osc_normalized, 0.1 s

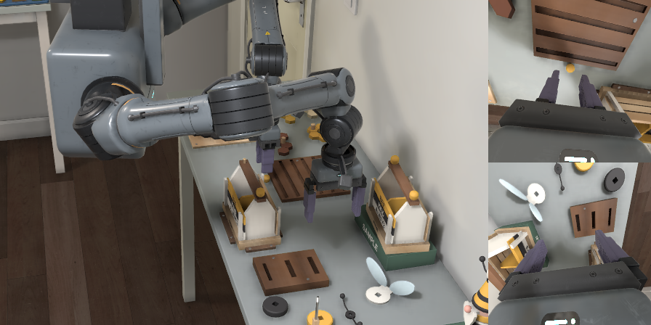R 491 -211 172, 0 0 -100, -97 -26 0, 94. L 354 154 57, 0 0 -100, 26 -97 0, 40. Base. Camera 309 -1598 1165, 0 85 -53, 100 2 2

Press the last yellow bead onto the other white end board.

[0.000, 0.000, 0.000, 0.000, 0.000, 0.000, -0.99, -0.001, -0.001, -0.004, 0.000, 0.000, 0.000, 0.16, 0.000, 0.000, 0.000]
